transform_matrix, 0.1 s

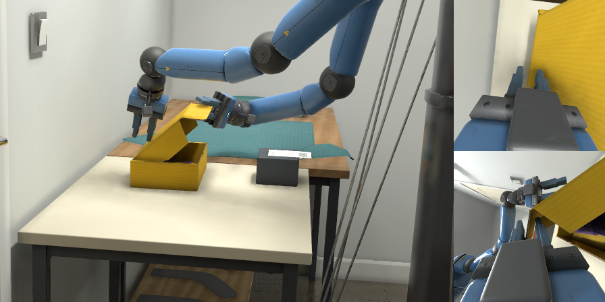R 517 -198 182, 51 84 21, 36 2 -93, 25. L 652 -97 117, 20 -40 -90, -98 -2 -21, 28. Base. Camera 262 1841 510, 8 -97 -21, -99 -9 4
right matrix: 0.784 0.358 0.508 0.517 -0.549 0.017 0.836 -0.198 0.290 -0.934 0.210 0.182; gripper: 0.025
left matrix: -0.063 -0.978 0.196 0.652 -0.918 -0.020 -0.395 -0.097 0.391 -0.205 -0.897 0.117; gripper: 0.028
base: 0.000 0.000 0.000

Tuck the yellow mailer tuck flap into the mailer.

right matrix: 0.806 0.276 0.524 0.514 -0.548 0.012 0.837 -0.203 0.225 -0.961 0.161 0.183; gripper: 0.046
left matrix: -0.060 -0.979 0.195 0.652 -0.917 -0.023 -0.397 -0.098 0.393 -0.203 -0.897 0.115
